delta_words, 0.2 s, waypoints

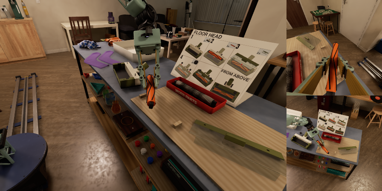R 35 287 525, 6 68 -73, -99 12 3, 36. Base. Camera 391, 1 56 83, 100 -1 0

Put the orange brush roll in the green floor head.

R left 26 up 7 away 44 ccw 3 tipright 1 close 16 B500500500
